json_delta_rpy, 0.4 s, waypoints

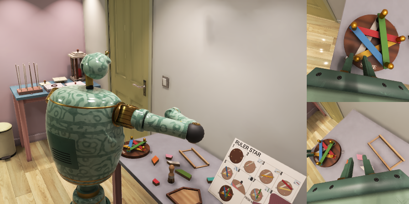R 455 -276 208, 52 28 -81, 47 -89 -1, 28. L 419 71 65, 36 -18 -91, -45 -89 0, 28. Base. Camera -950 -943 970, 82 46 -34, 50 -87 2

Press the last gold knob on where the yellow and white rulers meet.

{"right": {"position": {"x": -0.7, "y": -0.2, "z": 0.8}, "rotation": {"roll": 0.2, "pitch": 0.0, "yaw": -0.6}}, "left": {"position": {"x": -18.6, "y": 12.4, "z": 80.0}, "rotation": {"roll": -0.1, "pitch": 0.1, "yaw": 0.0}}}
